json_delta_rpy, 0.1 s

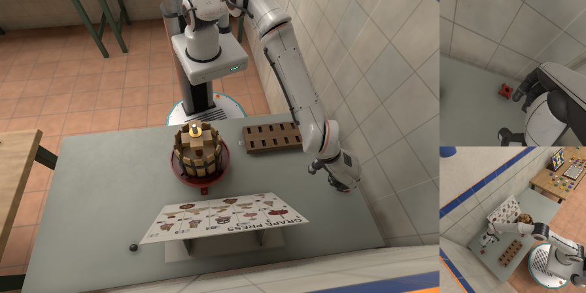R 786 188 105, -3 0 -100, 58 81 -2, 40, tips 22 24 170, 21 109 172, 9 62 105, -14 57 94, -31 56 84. Base. Camera 883 -268 806, -44 19 -88, 39 92 0

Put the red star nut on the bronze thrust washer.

{"arm": {"position": {"x": 11.0, "y": 17.1, "z": -11.5}, "rotation": {"roll": 0.1, "pitch": -0.1, "yaw": 0.5}, "grip": 0.29}}
